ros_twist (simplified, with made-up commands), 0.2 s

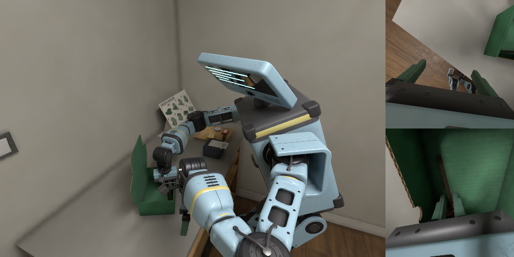R 516 5 15, -3 -1 -100, 96 26 -3, 17. L 391 290 158, 16 2 -99, 10 -99 0, 110. Base. Camera 304 798 754, 9 -89 -44, -100 -9 -2

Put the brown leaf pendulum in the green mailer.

right_twist: {linear: {x: -0.004, y: 0.001, z: 0.172}, angular: {x: 0.00, y: 0.00, z: 0.00}}
right_gripper: {position: 0.017}
left_twist: {linear: {x: 0.000, y: 0.000, z: 0.000}, angular: {x: 0.00, y: 0.00, z: 0.00}}
left_gripper: {position: 0.110}
cmd_vel: {linear: {x: 0.000, y: 0.000}, angular: {z: 0.00}}
